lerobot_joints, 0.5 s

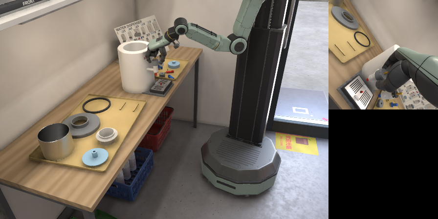R joints 48 9 110 -22 -79 8, 390 -465 1010, -17 -21 -96, 43 -89 12, 27, tips 19 24 149, 20 87 150, 8 52 90, -13 48 79. Torso joints 772. Base. Camera 1676 371 1683, -71 -44 -55, -50 86 -4
{"j1.pos": 48.4, "j2.pos": 9.2, "j3.pos": 109.6, "j4.pos": -22.4, "j5.pos": -78.5, "j6.pos": 8.1, "grip.pos": 23, "thumb_x.pos": 19.4, "thumb_y.pos": 24.3, "thumb_z.pos": 148.7, "index_x.pos": 19.8, "index_y.pos": 87.5, "index_z.pos": 149.5, "middle_x.pos": 8.1, "middle_y.pos": 52.3, "middle_z.pos": 89.8, "ring_x.pos": -13.2, "ring_y.pos": 48.1, "ring_z.pos": 79.4, "t1.pos": 771.6, "forward.pos": 0.0, "left.pos": 0.0, "turn_left.pos": 0.0}

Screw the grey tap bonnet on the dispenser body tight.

{"j1.pos": 51.2, "j2.pos": 6.9, "j3.pos": 112.1, "j4.pos": -14.7, "j5.pos": -73.6, "j6.pos": -1.6, "grip.pos": 24, "thumb_x.pos": 19.6, "thumb_y.pos": 23.6, "thumb_z.pos": 148.8, "index_x.pos": 19.5, "index_y.pos": 87.0, "index_z.pos": 149.4, "middle_x.pos": 8.1, "middle_y.pos": 52.8, "middle_z.pos": 89.1, "ring_x.pos": -13.3, "ring_y.pos": 48.4, "ring_z.pos": 79.3, "t1.pos": 771.6, "forward.pos": -0.2, "left.pos": 0.0, "turn_left.pos": 0.0}
